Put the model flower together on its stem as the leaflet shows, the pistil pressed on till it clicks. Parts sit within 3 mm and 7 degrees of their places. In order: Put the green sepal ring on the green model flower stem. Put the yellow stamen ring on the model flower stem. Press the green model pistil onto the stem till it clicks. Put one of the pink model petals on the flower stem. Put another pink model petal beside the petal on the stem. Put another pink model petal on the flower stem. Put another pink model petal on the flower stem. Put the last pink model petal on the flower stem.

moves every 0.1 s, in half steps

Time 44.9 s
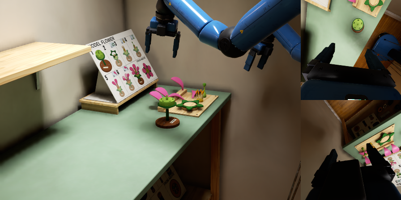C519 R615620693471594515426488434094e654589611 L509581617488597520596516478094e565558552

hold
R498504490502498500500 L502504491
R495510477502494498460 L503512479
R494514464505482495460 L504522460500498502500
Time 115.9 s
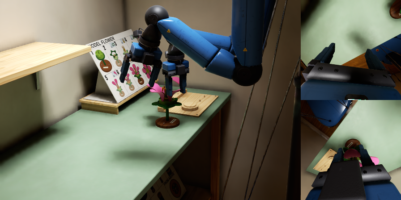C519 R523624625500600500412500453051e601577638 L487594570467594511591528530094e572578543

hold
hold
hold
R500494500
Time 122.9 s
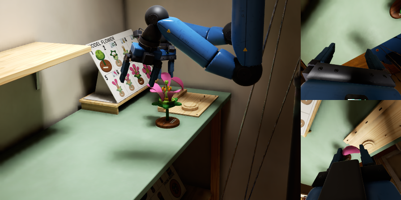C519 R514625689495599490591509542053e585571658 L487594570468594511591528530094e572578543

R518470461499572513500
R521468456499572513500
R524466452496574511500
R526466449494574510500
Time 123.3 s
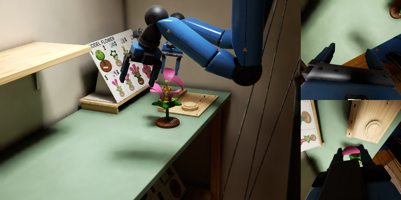C519 R519618679482598495598518487053e599576649 L487594570468594511591528530094e572578543

R529468446489572505500
R531470444485570499500
R529474445482570494500
R529476445480570492500
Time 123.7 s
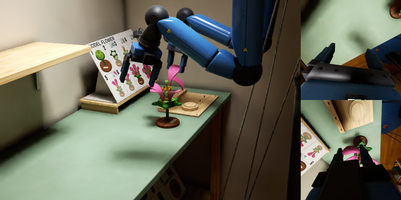C519 R525611667480598495576512437053e608578644 L487594570467594511591528530094e572578543

R527480445477568491500
R524486443477568489500
R522494440477564489500
R517502439479558490500
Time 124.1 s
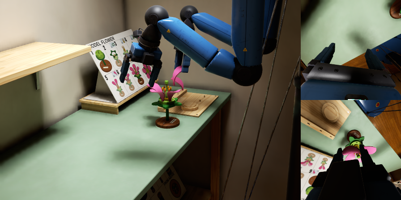C519 R530609654484598488536494407053e612578642 L487594570467594511591528530094e572578543

R508518445484546491500
R498534455488530492500
R492534475493516497500
R490528492
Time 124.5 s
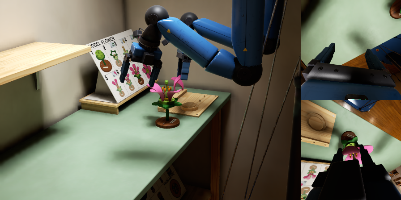C519 R530615646485598484516486402053e615578641 L487594570467594511591528530094e572578543

R491518498
R496510499
R498506500
hold
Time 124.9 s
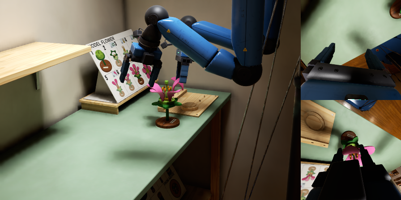C519 R529618646485598484517486402053e615578641 L487594570467594511591528530094e572578543

R500502500
hold
hold
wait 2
R500502500
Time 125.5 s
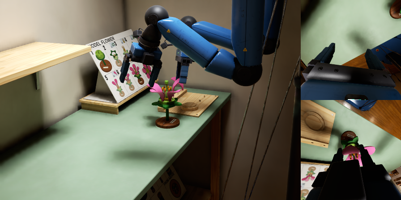C519 R529618646485598484517486402053e615578641 L487594570468594511591528530094e572578543

R498506500500500498500
R498508500
R500508500
R500508500
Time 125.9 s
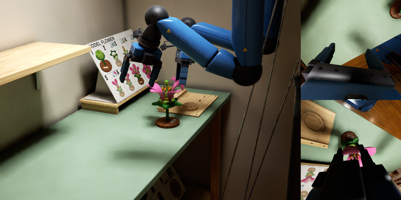C519 R529620646486598484517486402053e614578641 L487594570468594511591528530094e572578543

R498506500
R498504500
R498502498
R496502499
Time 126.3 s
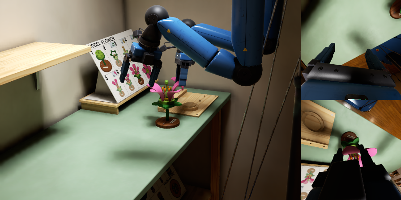C519 R528621646486598484517486402053e614578641 L487594570467594511591528530094e572578543

R498502502
R499504504
R501504504502500500500
R500504502506500501500
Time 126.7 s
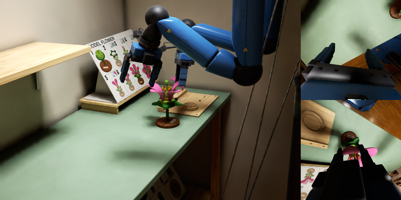C519 R528621646486598484517486402053e614578641 L487594570467594511591528531094e572578543

R500506498509500502500
R501504496511502502500
R501502496513502501500
R501504496511500502500
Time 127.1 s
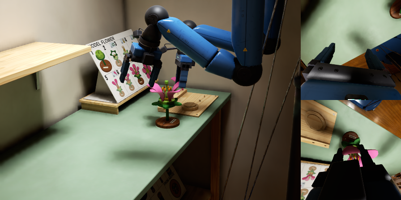C519 R528622645485598490516493402053e616578641 L487594570468594511591528531094e572578543

R501508496509500502500
R501508496509500502500
R502508498
R502506500
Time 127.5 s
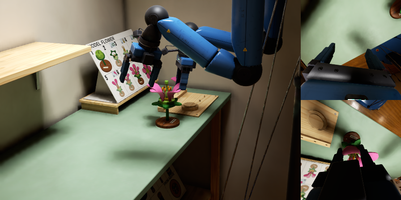C519 R529624645483599497517500401053e617578641 L487594570468594511591528530094e572578543

R500502500
hold
hold
R500500500500500500510
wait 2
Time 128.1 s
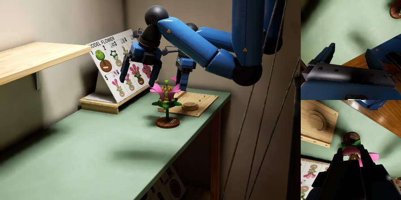C519 R529624645483599497517500401057e617578641 L487594570467594511591528530094e572578543

hold
hold
hold
R502494500
R504478499
